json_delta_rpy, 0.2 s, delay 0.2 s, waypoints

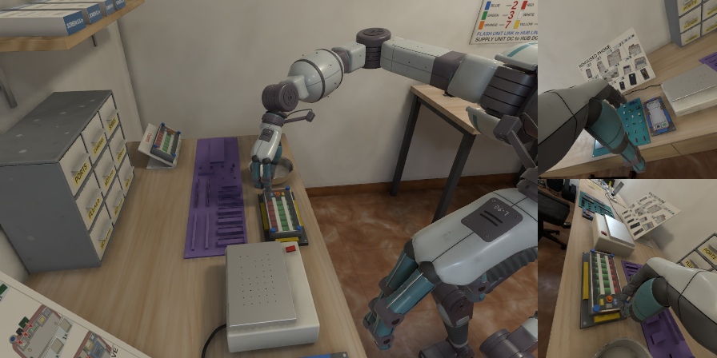R 680 -403 65, 5 5 -100, 70 71 7, 2, tips 22 45 153, 34 68 155, 9 68 155. L 665 189 271, 0 0 -100, -100 0 0, 119, tips 22 14 152, 30 -130 154, 6 -130 154. Base. Camera 925 360 621, -26 -79 -56, -95 31 0

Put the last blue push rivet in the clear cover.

{"right": {"position": {"x": 0.6, "y": -0.8, "z": -5.5}, "rotation": {"roll": 0.1, "pitch": 0.2, "yaw": -0.7}, "grip": 0.00, "thumb": {"thumb_x": -0.2, "thumb_y": 4.2, "thumb_z": -1.1}, "index": {"index_x": -1.0, "index_y": -1.9, "index_z": -0.2}, "middle": {"middle_x": -0.2, "middle_y": -2.4, "middle_z": -0.5}}, "left": {"position": {"x": 0.1, "y": -0.1, "z": 0.0}}, "base": {"forward": 0.3, "left": 0.4, "turn_left": 0.0}}
